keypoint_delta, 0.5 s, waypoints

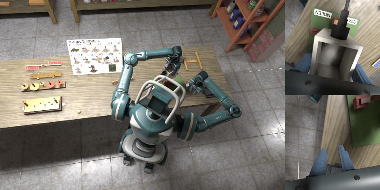R 482 1304 729, 0 100 -1, -55 1 84, 28. L 295 1206 849, -1 100 0, -55 -1 83, 71. Base. Camera 1472, 6 88 46, 100 -7 0

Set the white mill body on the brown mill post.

R500500500 L500522501505502489494500505 B500500500
